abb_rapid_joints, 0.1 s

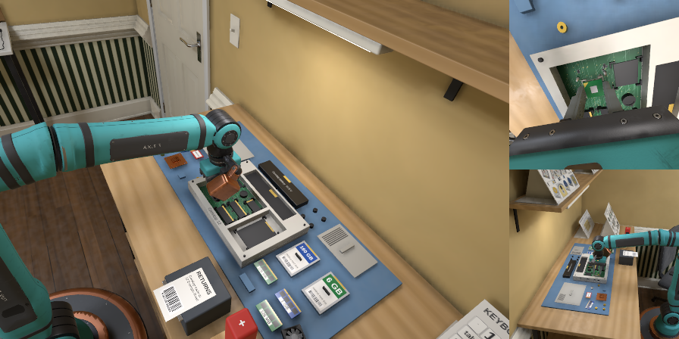R joints 15 -3 104 0 78 91, 610 -143 46, 0 0 -100, 96 -27 0, 32. Base. Camera 134 -617 743, 60 44 -67, 65 -75 8
MoveAbsJ [14.6,-2.6,104.0,0.0,78.4,90.9], vmax, fine, tool0;
g_MoveTo 31.8;
Set_base [0.0,0.0,0.0];

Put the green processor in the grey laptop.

MoveAbsJ [14.6,-2.5,104.5,0.0,77.7,90.9], vmax, fine, tool0;
g_MoveTo 24.0;
